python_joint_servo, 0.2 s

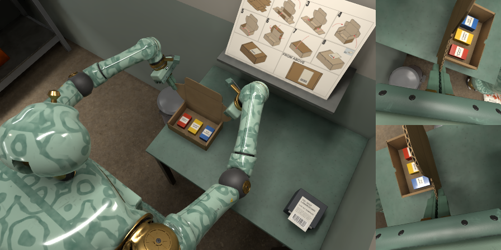R joints 73 13 -32 63 101 -123 -16, 657 -123 781, -1 40 -91, 100 -5 -4, 2. L joints 78 27 -55 69 110 -100 -17, 649 138 770, 3 -43 -90, -99 -15 4, 2. Torso joints 176. Base. Camera 197 -344 1669, 33 32 -89, 58 -81 -8
right.servo_j([1.276, 0.229, -0.563, 1.096, 1.757, -2.147, -0.284])
right.gripper.move(0.002)
left.servo_j([1.368, 0.466, -0.966, 1.210, 1.924, -1.753, -0.302])
left.gripper.move(0.002)
torso.move(0.176)
base.move(0.000, 0.000, 0.000)

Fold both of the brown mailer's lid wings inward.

right.servo_j([1.190, 0.268, -0.553, 1.294, 1.668, -2.096, 0.016])
right.gripper.move(0.000)
left.servo_j([1.325, 0.546, -0.997, 1.424, 1.783, -1.634, 0.022])
left.gripper.move(0.000)
